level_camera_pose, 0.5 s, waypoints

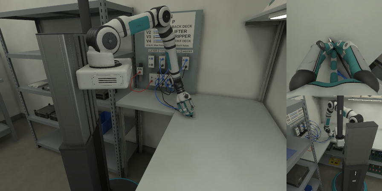R 300 510 932, 34 85 -41, -55 53 65, 11, tips 0 -13 146, 13 -4 146, 9 10 147, -10 10 147, -12 -4 146. Base. Camera 530, -1 37 93, 100 2 0
R575628483534585459445553565011t500500500i500500500m500500500r500500500l500500500 B500500500

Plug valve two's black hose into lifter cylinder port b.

R574620484534585459445553565009t500499500i500501500m498500500r504500500l499500500
